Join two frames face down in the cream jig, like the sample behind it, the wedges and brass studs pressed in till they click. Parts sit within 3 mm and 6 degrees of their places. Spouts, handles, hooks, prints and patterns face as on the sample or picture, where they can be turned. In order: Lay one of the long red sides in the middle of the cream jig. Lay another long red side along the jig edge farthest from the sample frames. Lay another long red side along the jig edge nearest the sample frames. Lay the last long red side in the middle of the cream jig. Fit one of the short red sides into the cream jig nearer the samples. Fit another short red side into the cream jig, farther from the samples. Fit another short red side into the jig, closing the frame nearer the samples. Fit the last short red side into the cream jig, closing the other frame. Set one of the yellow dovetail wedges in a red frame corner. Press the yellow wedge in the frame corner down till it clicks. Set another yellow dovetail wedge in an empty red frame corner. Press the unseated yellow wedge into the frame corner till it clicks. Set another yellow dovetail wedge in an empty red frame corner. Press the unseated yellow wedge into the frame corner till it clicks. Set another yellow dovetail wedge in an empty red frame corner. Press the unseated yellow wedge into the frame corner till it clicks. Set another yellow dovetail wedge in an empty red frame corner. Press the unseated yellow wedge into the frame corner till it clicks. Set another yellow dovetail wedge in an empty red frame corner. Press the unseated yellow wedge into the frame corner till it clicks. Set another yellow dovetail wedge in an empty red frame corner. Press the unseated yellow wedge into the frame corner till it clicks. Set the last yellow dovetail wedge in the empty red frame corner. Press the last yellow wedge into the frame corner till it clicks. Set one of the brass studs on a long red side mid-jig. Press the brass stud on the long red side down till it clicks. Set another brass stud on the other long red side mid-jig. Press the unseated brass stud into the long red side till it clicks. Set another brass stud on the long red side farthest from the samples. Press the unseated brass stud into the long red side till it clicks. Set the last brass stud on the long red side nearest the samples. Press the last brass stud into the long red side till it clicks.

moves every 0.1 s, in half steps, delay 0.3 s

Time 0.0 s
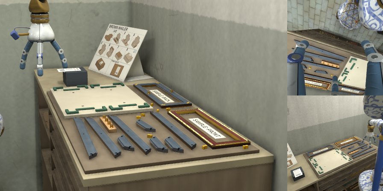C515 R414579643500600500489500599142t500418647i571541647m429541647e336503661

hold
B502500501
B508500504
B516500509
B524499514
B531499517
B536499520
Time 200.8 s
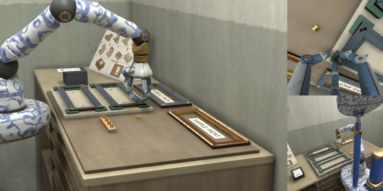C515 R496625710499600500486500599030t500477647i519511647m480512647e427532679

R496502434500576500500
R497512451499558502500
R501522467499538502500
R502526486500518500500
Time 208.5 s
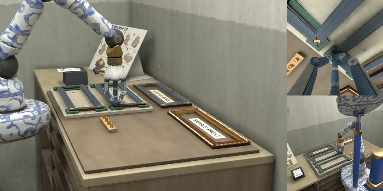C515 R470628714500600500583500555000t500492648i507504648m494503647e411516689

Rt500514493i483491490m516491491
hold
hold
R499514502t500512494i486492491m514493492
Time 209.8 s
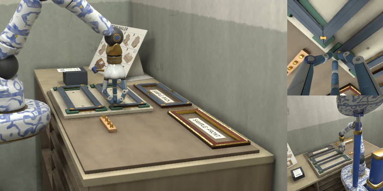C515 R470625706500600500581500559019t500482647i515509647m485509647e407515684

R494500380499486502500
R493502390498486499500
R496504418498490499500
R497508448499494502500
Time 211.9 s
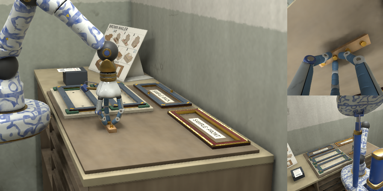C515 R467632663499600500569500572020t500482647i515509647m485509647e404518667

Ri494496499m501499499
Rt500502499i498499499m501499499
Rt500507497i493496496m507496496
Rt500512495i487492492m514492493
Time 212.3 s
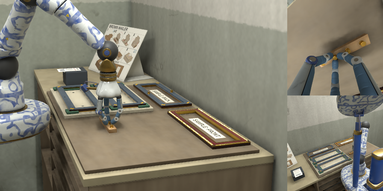C515 R467632664499600500569500572011t500484647i511506647m489506647e404518668

Rt500514493i483490489m518490489
hold
Rt500512494
hold
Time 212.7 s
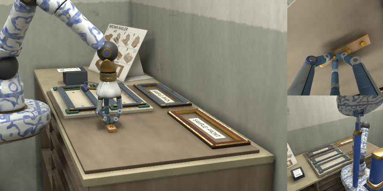C515 R467632663499600500569500572007t500487646i509506647m490506646e404518667

hold
R500490500
R500478500
R499468502
R496464507
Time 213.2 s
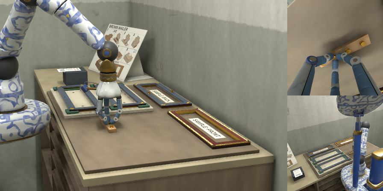C515 R467632663499600500569500572007t500487646i509505646m490506646e404518668

R493470528500496500500e480484512
R485480552500494500500
R476490584500492500500
R469498612500488500500
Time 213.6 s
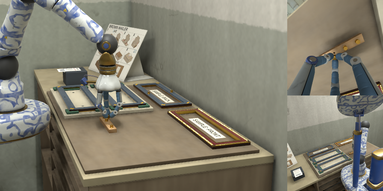C515 R466625666500600500568500573007t500487646i509505646m490506646e400515670

R464500624502486501500
R463500625502486501500
R462500627502486501500
R464500627502486501500
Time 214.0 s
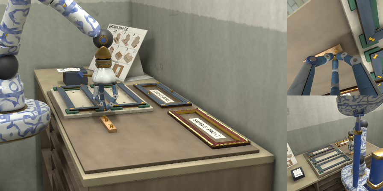C515 R460624688500600500562500578007t500487646i509505646m490506646e397510680

R464500627502486501500
R463500628503486500500i483492490
R464500627503486500500e517504530
R464500627502486501500e525510529
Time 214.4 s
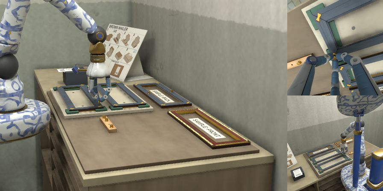C515 R452624716499600499553501585007t500487646i509505646m490506646e396509690

R467500621502488501500e529512534
R469500612503488500500e529512537
R476500584503490500500e525512529
R486502551502494501500
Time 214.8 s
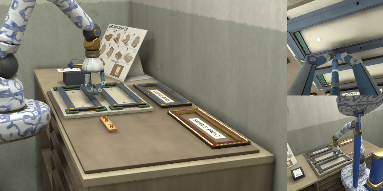C515 R444624743499600499545501589007t500487646i509506646m490506646e400510697

R494506523
R499506507
R500504500
hold
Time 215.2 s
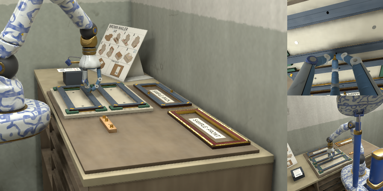C515 R441624756499600500540501592007t500487646i509506646m490506646e404512702

hold
hold
R501504498
R501508498
R500510500
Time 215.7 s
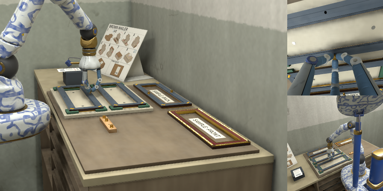C515 R441625756499600500540500592007t500487646i509506646m490506646e405512702

R498510499
hold
hold
hold
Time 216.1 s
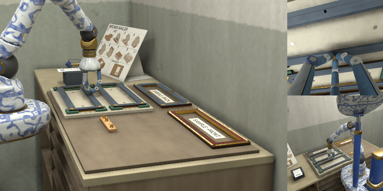C515 R441627756499600500540500592007t500487646i509506646m490506646e406513703

R500502500
R500506500
hold
hold
R500500500
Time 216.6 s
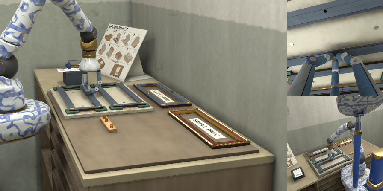C515 R441628756499600500540500592007t500487646i509506646m490506646e406513703

hold
Rt500509496i488494493m513493492
Rt500503499i496498498m505497498
Rt500499500i501500500m499500500
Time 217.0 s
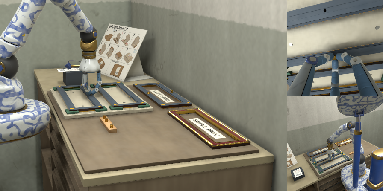C515 R441628756499600500540500592007t500487646i509506646m490506646e407513703

Rt500499500i501501500m499501500
R500500500t500498500i501501500m499501500
Rt500498500i502501500m498501500
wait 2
R500498500i502501500m498501500
R500486500
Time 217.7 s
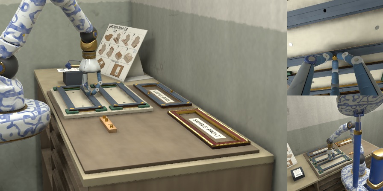C515 R441628756499600500540500592014t500484647i512507647m487507647e406513703

R500476500
R500482500
hold
hold
hold
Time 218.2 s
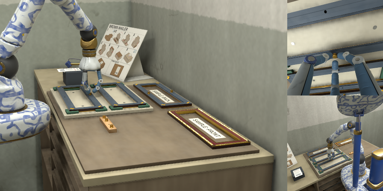C515 R441625756499600500540500592016t500484647i514508647m486508647e404512702

R498500499t500503500i497498500m503498500
R498502499t500505500i495497500m505497500
Rt500505500
R501502498t500505500i495497500m505497500
R500502500t500505500i495497500m505497500
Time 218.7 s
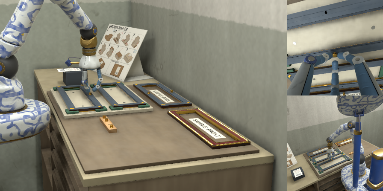C515 R440625755499600500540500592014t500485647i513508647m487508647e404512702

R500504500t500505500i495497500m505497500
R500510500t500505500i496497499m505497499
R500516500t500504498i494496497m506496497
R498526499t500509495i488493493m512493493
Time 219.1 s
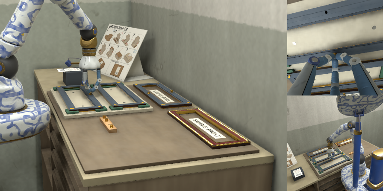C515 R440625755499600500540500592001t500491647i507504647m492504647e405512702

R498534499t500513493i483490489m517490489
R500534497
R500534497499500502500m517491490
hold
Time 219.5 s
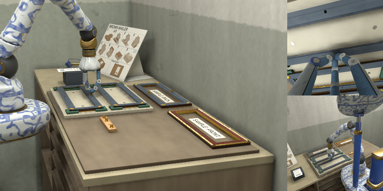C515 R441626756500600501540500592000t500493647i507503647m493503647e406513703

hold
R500514497t500510494i486492491m514493491
R500496497t500499498i497499496m503499496
R500486497t500487500i510506499m490506499
R501478493t500483501i515509500m485509500
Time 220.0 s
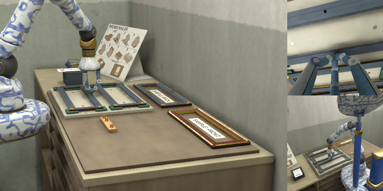C515 R441626756500600500540500592000t500493647i506503647m493503647e405513703

R505484475500498500500t500486501
R513492453500494500500m492505501
R520496423500492500500
R525500401500490500500
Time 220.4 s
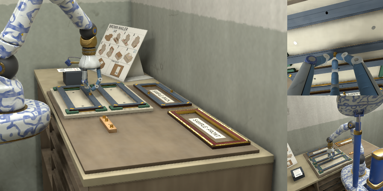C515 R441623754499600500540500592022t500480647i516509646m484509646e402511701

R527500393500490500500
R530500389498490499500e481494461
R528500388497490500500
R527500390499490502500
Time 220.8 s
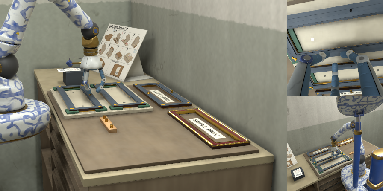C515 R445623737499600501534499594033t500476647i521512647m479512647e396509694

R525500401500490500500
R522500414498490499500
R515500442
R507500470497498500500
